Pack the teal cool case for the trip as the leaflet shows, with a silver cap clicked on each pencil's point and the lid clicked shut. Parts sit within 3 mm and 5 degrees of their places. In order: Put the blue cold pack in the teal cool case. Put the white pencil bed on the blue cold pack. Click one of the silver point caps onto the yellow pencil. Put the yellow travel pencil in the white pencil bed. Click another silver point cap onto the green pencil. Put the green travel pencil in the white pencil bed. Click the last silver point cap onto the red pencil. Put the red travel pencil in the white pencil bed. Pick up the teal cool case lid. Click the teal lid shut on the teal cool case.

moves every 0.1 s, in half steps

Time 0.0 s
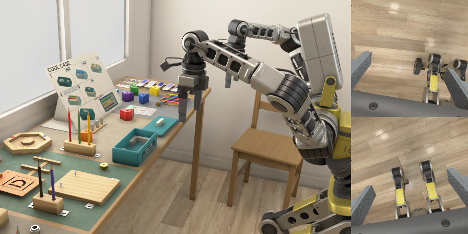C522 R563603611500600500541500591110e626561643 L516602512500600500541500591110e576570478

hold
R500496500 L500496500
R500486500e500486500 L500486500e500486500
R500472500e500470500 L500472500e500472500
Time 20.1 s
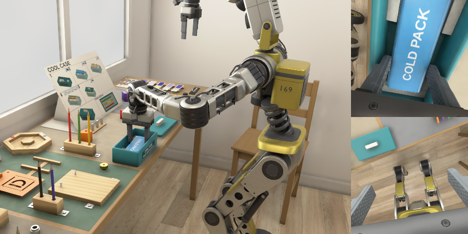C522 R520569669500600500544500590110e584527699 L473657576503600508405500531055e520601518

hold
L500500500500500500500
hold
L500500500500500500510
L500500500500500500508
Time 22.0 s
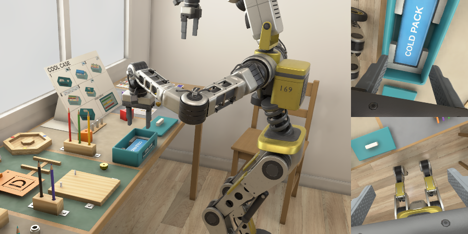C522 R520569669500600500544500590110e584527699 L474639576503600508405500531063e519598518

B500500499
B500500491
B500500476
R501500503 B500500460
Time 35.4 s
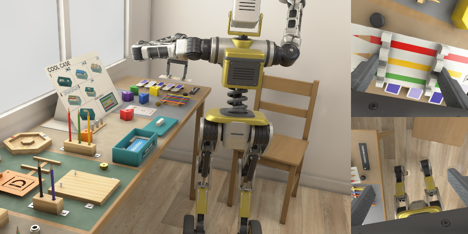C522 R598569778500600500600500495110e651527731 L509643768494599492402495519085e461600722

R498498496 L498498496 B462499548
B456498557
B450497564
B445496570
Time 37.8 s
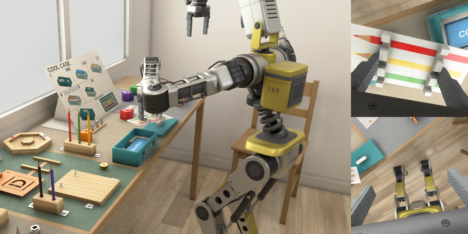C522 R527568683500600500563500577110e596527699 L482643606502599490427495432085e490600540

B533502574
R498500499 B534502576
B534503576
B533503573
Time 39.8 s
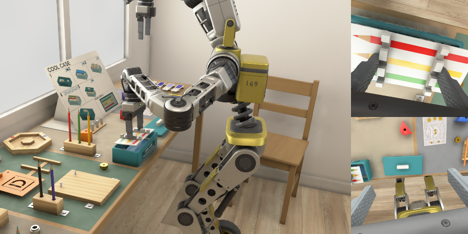C522 R471569653500600500517500598110e524527700 L471644567507599492469495405085e507601512

L506514517
L504514509
L501512505
L498508508
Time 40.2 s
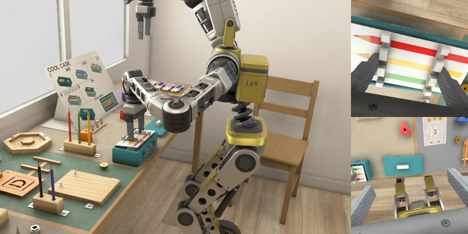C522 R471569653500600500517500598110e524527700 L472647569507599492469495405085e506603513

L494506510502500501500
L496510507506500506500
L499516502507500511500
L500520500508500510500
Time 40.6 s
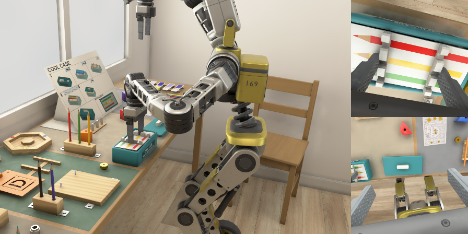C522 R471569653500600500517500598110e524527700 L471650570501600496469497405085e508603512

L501522498509500505500
L501522498505500503500
L501522498503500502500
L501518498
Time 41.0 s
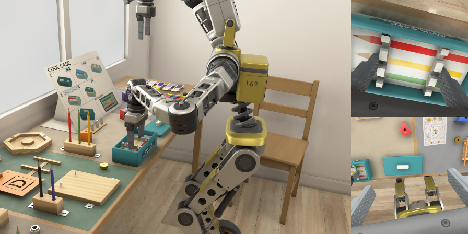C522 R471569653500600500517500598110e524527700 L472655570500600500469500405085e511603510

L501512498
hold
L500502500
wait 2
L500502500500500500513
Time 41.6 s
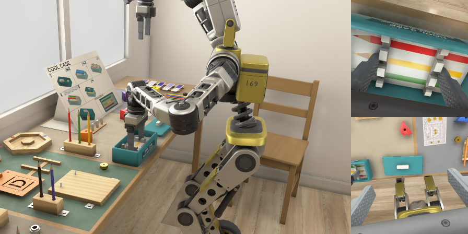C522 R471569653500600500517500598110e524527700 L472656570500600500469500405085e512603510

hold
hold
hold
hold
hold
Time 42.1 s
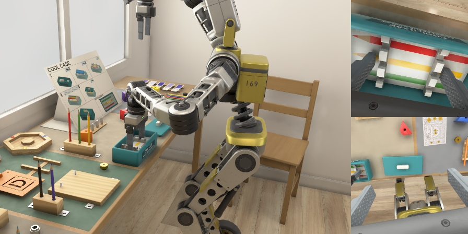C522 R471569653500600500517500598110e524527700 L472656570500600500469500405098e512603510

L500468500
L496438502500498500500
L487424511500490500500
L474430524500478500460
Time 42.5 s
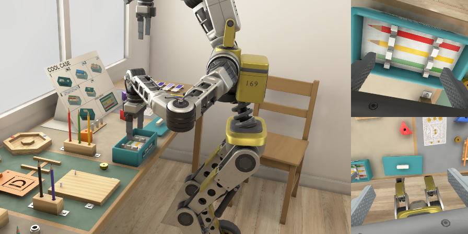C522 R471569653500600500517500598110e524527700 L470643572499600501475500403098e509601511

L455462540499462497460
L439496554499448497460e431516557
L433512560500444500462e435510561
L433514560499444502500e441500560
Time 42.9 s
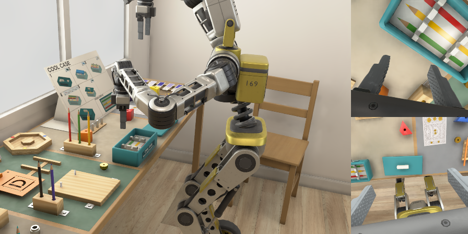C522 R471568653500600500517500598110e524527700 L457642583501600500513500401058e495604522

L433516560499442502500e445494560
L432514559499442502500
L432514559500442500500
L433516560502442501500
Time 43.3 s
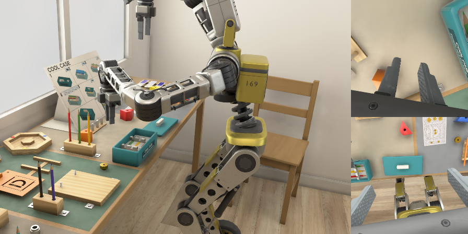C522 R471569653500600500517500598110e524527700 L442645597501600500554499416028e484604537

L433516560501444503500
L433514560499444502500
L435514557500446500500
L440514553502450501500
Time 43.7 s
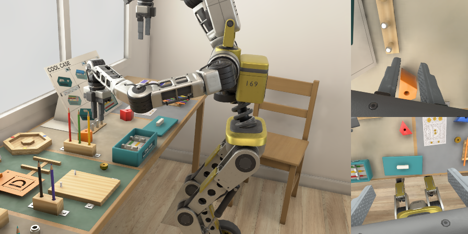C522 R471569653500600500517500598110e524527700 L427648610501600500584499446028e476605556

L454512542501460503500
L466508529501472503500
L483504513500484500500
L493502503
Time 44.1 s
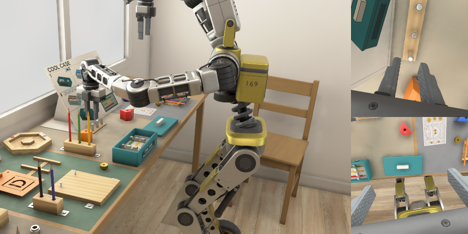C522 R471569653500600500517500598110e524527700 L421649615501600500593499462028e474603567

hold
hold
L503524499501502503500
L505546499
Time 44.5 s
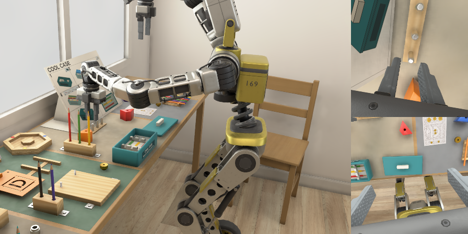C522 R471569653500600500517500598110e524527700 L422653615500600500592500461028e474604567

L504552498
L500544500
L500526500
hold
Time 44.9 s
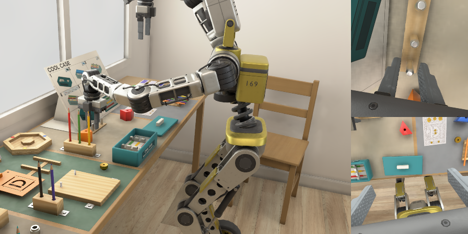C522 R471569653500600500517500598110e524527700 L422660615500600500592500461028e476609566

hold
L500498500502500501472
hold
hold
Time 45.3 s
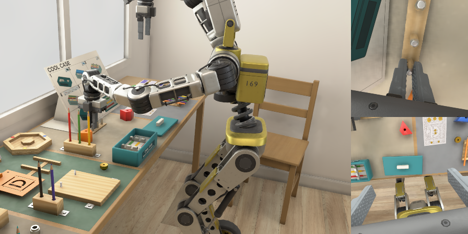C522 R471569653500600500517500598110e524527700 L422660615499600501592501461010e476609566

hold
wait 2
L500470500
L501438498
L501418487498496499500
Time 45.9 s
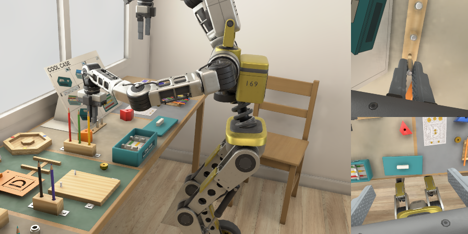C522 R471569653500600500517500598110e524527700 L422651614499600501592501462010e475606565

L503414467498490499500e492458474
L508416440500478500500
L510424413500470500500e509464426
L511430400500466500500e516450416
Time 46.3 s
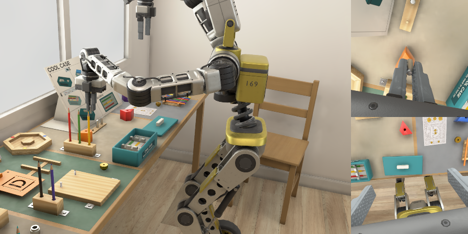C522 R471569653500600500517500598110e524527700 L424633599499600500598501479010e475598554

L513432396498466499500e523438416
L513432396499466497500e528438423
L512432398501464498500e534444432
L512436402500466500500e532448442
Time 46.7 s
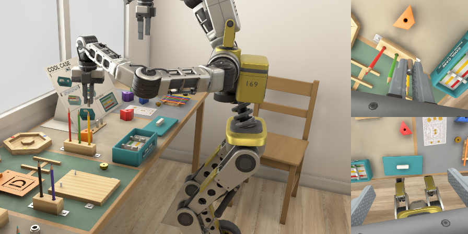C522 R471569653500600500517500598110e524527700 L427618576499600500600501506010e481585537

L511446411498470499500e533460452
L508480437498478499500
L504512463500488500500
L500518484500496500500
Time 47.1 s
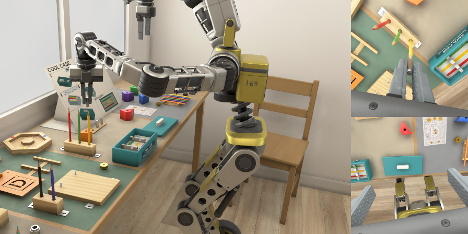C522 R471569653500600500517500598110e524527701 L428615564499600500598501520010e487581528

hold
hold
hold
L504502498501498498500
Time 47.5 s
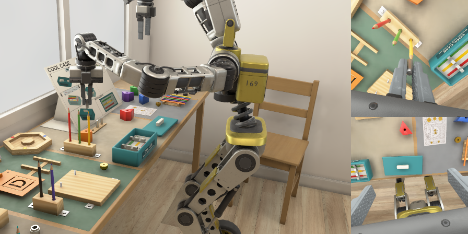C522 R471569653500600500517500598110e524527700 L428616564500600500598500520010e487581528

L508504495
L507508497
L503514499
L500522500
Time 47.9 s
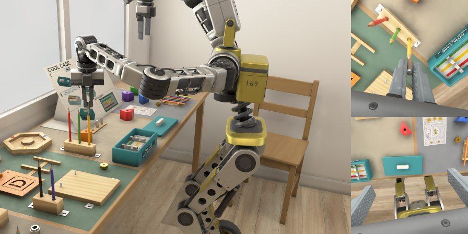C522 R471569653500600500517500598110e524527700 L429618563500600500598500521010e488582527

L500530500
L500536500
L500536500
L500530500
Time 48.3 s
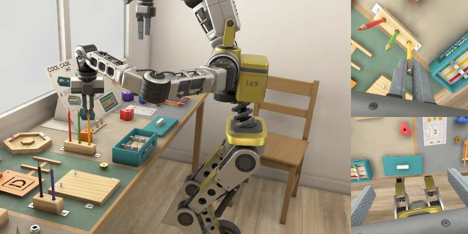C522 R471569653500600500517500598110e524527700 L429625563500600500598500520010e489585526

L500522500
L501522498
L499518497
L499504497
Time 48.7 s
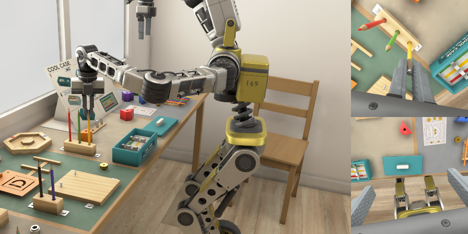C522 R471569653500600500517500598110e524527701 L429625563500600500598500521010e489586526

L501486498
L500470500
L502462501
L500476500
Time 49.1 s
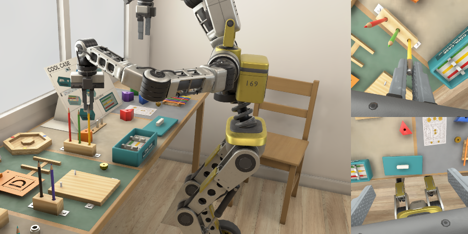C522 R471569653500600500517500598110e524527700 L429619563500600500598500520010e488584526

hold
hold
hold
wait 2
L500514500
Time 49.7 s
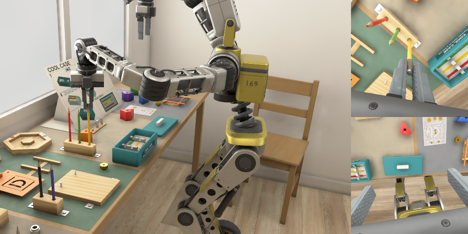C522 R471569653500600500517500598110e524527700 L429619563500600500598500520010e488584527

L500526500
L500528500
L500524500
hold
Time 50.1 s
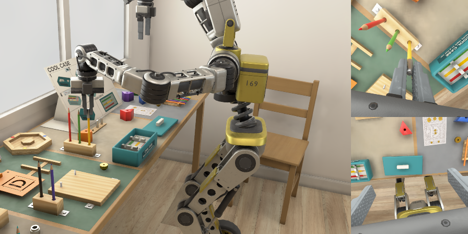C522 R471569653500600500517500598110e524527700 L429625563500600500598500520010e489586526

L500504500500500500520
hold
hold
hold
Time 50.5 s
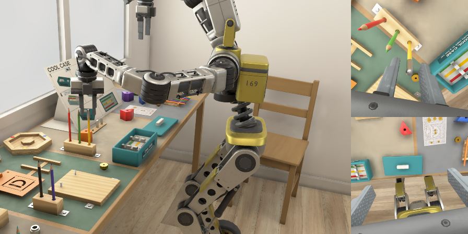C522 R471569653500600500517500598110e524527700 L429625563500600500598500521030e489586526

L502502501502500501500
L502508501512500503500
L500518500525500506500
L499526502538500507500e537514462
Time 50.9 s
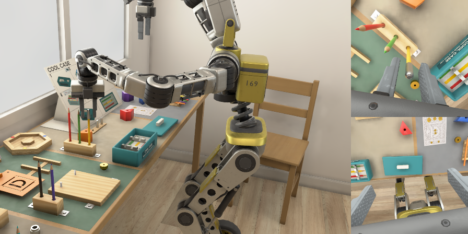C522 R471569653500600500517500598110e524527700 L429628564497599513598500520030e491588523

L498530503548500510500
L500530504551500512500
L501530503552500510500
L499530502554500511500
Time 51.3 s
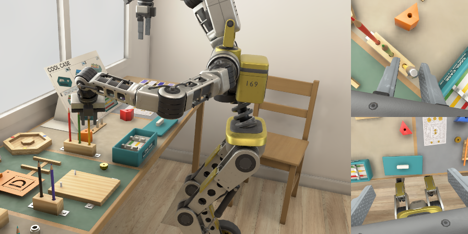C522 R471569653500600500517500598110e524527700 L429635564490586550598499520030e501593514

L499528502554500511500
L500524500549500511500
L499522497545500511500
L499516497535498507500
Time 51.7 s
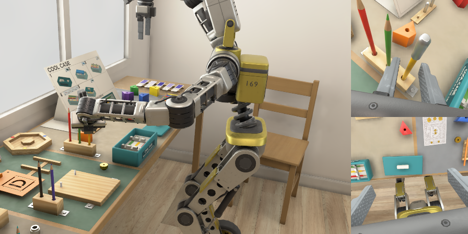C522 R471569653500600500517500598110e524527700 L429640564484562577598500521030e508599510

L500512500525498506500
L500506500514500504500
L500502500504500500470
hold
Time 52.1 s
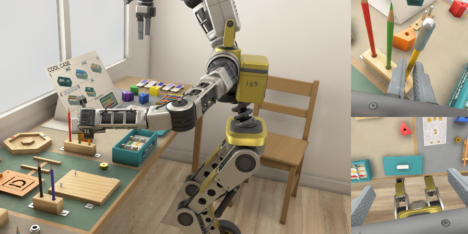C522 R471569653500600500517500598110e524527700 L429641564482554582598500521007e510601510

hold
hold
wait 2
L500470500
L502442501
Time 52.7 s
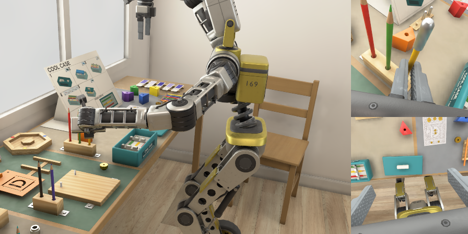C522 R471569653500600500517500598110e524527700 L429639564482555582598500521006e510600510

L506432501493504500500
L511440502483506501500
L520470502467510501500
L527498502454512503500
